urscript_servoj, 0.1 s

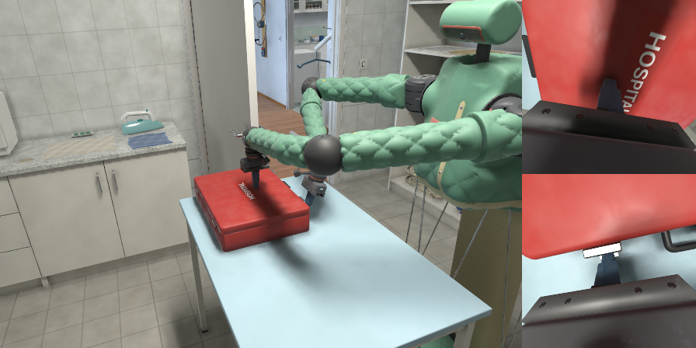R joints 85 62 -117 137 -136 66 78, 543 -245 53, 32 6 -94, 17 -99 0, 0. L joints 85 -10 -99 69 88 -80 0, 723 -376 120, -1 0 -100, 99 17 -1, 0. Torso joints 725. Base. Camera 957 1034 808, -16 -90 -41, -98 20 -4
servoj([1.4792, 1.0815, -2.0378, 2.3896, -2.3748, 1.1505, 1.3555]) # right
rq_move(255) # right
servoj([1.4811, -0.1807, -1.7335, 1.2067, 1.5405, -1.3971, -0.0053]) # left
rq_move(255) # left
set_torso([0.725])
set_base([0.000, 0.000, 0.0000])

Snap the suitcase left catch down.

servoj([1.4763, 1.0820, -2.0375, 2.3921, -2.3886, 1.1508, 1.3615]) # right
servoj([1.4847, -0.1443, -1.7294, 1.2578, 1.5382, -1.4020, 0.0088]) # left
rq_move(254) # left
